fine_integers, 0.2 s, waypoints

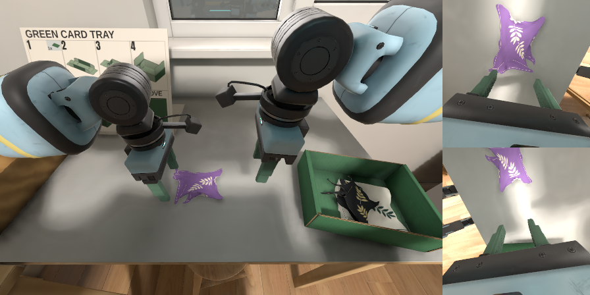R 453 -79 882, 1 7 -100, 100 -5 0, 48. L 459 120 821, -4 -9 -99, -100 1 4, 78. Base. Head 0 46. Camera 242 0 1147, 70 0 -72, 0 -100 0
45265,-7936,88184,-22445,-21297,-863,4847,45875,11977,82069,21402,-21673,569,7762,0,0,0,-10,7986

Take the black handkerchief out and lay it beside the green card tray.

44770,-11914,90286,-22689,-21151,-587,4347,45886,11989,82026,21418,-21657,548,7762,6,-8,-3,-10,7978
